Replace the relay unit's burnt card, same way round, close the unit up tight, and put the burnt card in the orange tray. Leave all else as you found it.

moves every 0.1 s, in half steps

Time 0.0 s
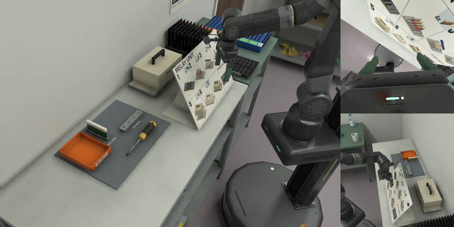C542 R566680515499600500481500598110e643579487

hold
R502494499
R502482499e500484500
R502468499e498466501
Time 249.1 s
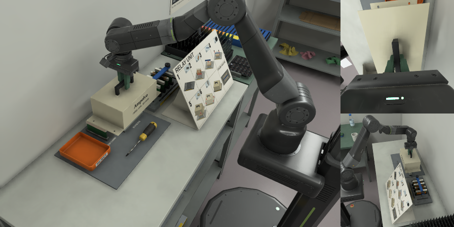C542 R466680480501600500413500550014e546581455

R484514404
R521516411
R559516423
R583512435
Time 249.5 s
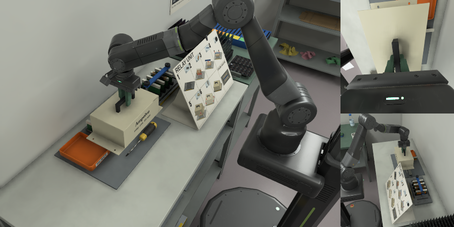C542 R470684464500600500413500550014e548579446

R591512439500498500500
R589514442
R589516442
R589518442
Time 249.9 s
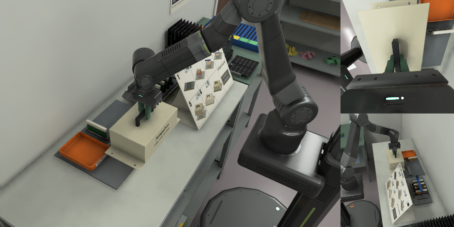C542 R491689449500600500413500549014e559571440

R589520442
R590522443
R584526446
R566542459
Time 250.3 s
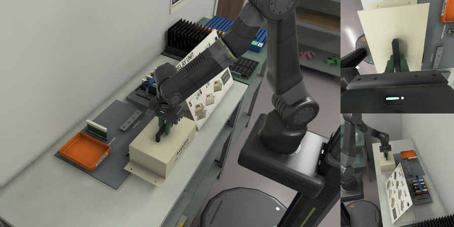C542 R509695437500600500413499549014e568566435

R543556473
R521556488
R508544497
R503530501
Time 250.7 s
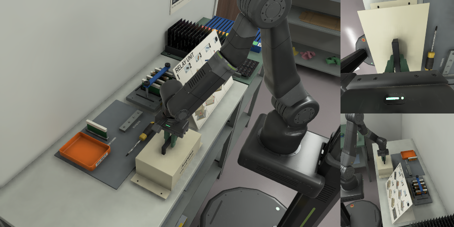C542 R512706434500600500413500549014e562570431

R503518503
R503508501
hold
R503496501
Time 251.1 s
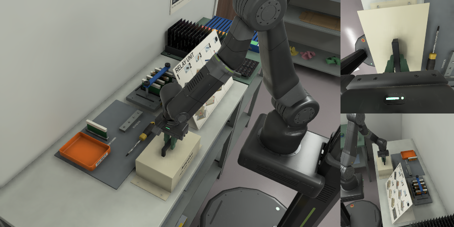C542 R512709434500600500413500549014e560571430

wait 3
R503496503
hold
R503496503
hold
hold
R503498501500500500526
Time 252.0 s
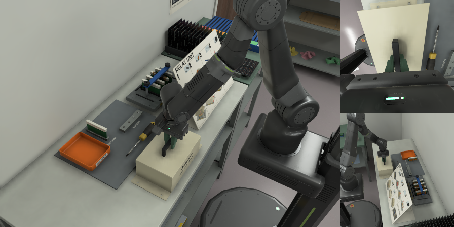C542 R512709435500600500413500549014e560571430

hold
hold
hold
hold
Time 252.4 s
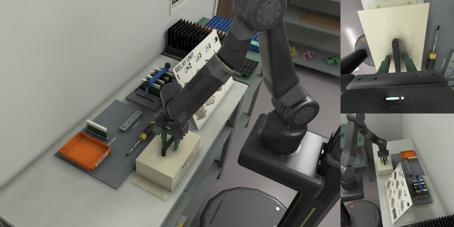C542 R512709435500600500413500549040e560571430

R503500501
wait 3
R503474501
R501448504500502500500
R497430514500518500500
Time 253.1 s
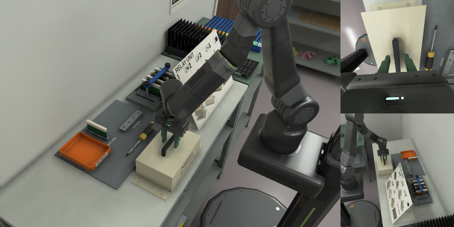C542 R512704435500600500413500550040e564569432

R487430528500540500500
R474454550500568500500
R467486567500590500500
R464502575502600499500
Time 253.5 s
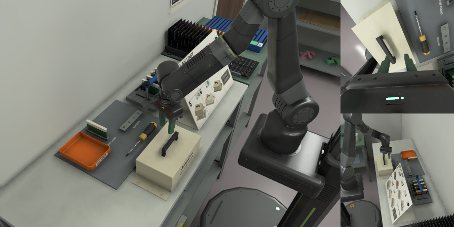C542 R508694443500600500437500578040e567566438

R462504576502602499500
R464504575500604500500
R464502575501604502500
R464502575503602501500
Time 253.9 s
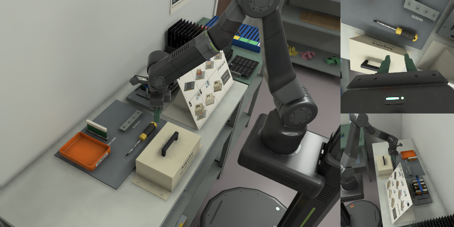C542 R499695461500600500519500598040e560570445

R464504575502602499500
R464504575500604500500
R464502575501604502500
R465502573503602501500
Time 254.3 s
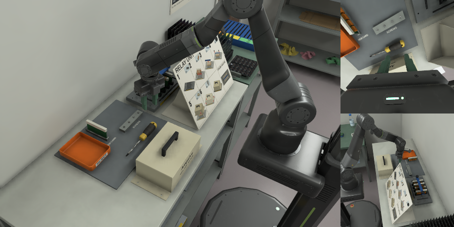C542 R491696477500600500582500557040e554575453

R465504573502602499500
R467504574500604500500
R473502576501604502500
R487502580503602501500
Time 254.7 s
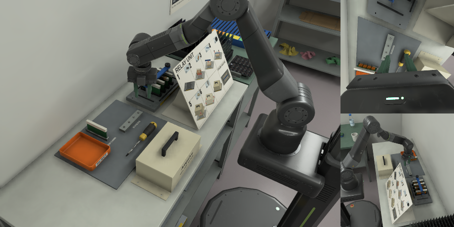C542 R484697491501600499600499493040e548580462

R500502581502602499500
R507502583500602500500
R511502581501602502500
R513504581503602501500
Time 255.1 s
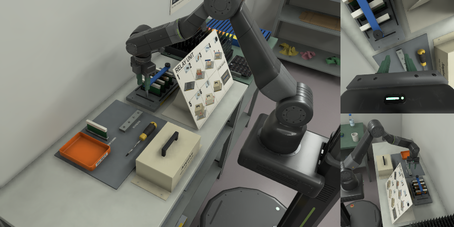C542 R484698511500600499560499420040e546584471

R512502579502598499500
R510502569500584500500
R507502555500568500500
R507500536502550499500
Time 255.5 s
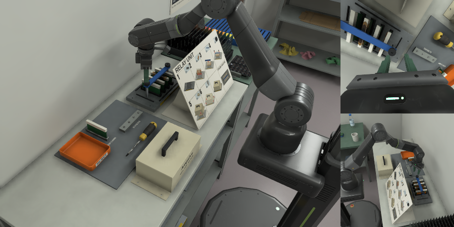C542 R485699526500600499501499400040e546588479

R505500524502532499500
R504498511503514501500
R501498504501504502500
hold
